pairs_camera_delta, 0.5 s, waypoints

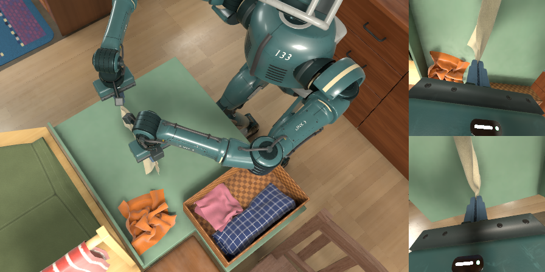R -265 -113 1239, -3 42 91, -85 46 -24, 2. L -148 61 1164, -3 41 91, 85 -47 25, 2. Base. Camera 1212, 4 -42 -91

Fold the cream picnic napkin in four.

R: position x=-16 y=+11 z=-4 rotation rx=+0.1 ry=-2.6 rz=-5.1 grip=-2 | L: position x=+2 y=+1 z=+2 rotation rx=+0.3 ry=-2.3 rz=-4.8 grip=-2 | base forward=+0 left=+0 turn_left=+0.0
